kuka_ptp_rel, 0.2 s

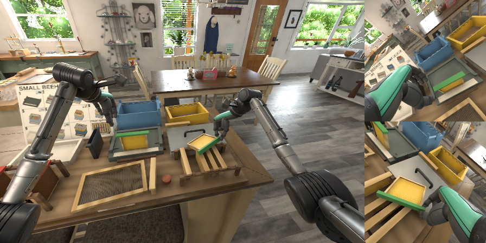R joints 49 24 -15 70 46 -93 -12, 577 -251 1018, -30 7 -95, 88 42 -24, 0, tips 15 37 123, 17 55 125, 6 45 63, -10 42 56, -22 42 51. L joints 52 18 -21 92 21 -98 25, 598 185 1140, 2 -3 -100, -100 -7 -2, 40, tips 15 -19 125, 21 -74 125, 4 -75 125, -12 -75 121, -27 -77 109. Torso joints 360. Base. Head -8 32. Camera 102 -13 1438, 82 -12 -55, -14 -99 0

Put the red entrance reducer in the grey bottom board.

R: PTP_REL {A1 0.86, A2 0.32, A3 0.28, A4 1.12, A5 0.33, A6 -1.79, A7 0.78}
R: SET_ring({ring_x 0.2, ring_y 1.8, ring_z 0.2})
L: GRIP(39.8)
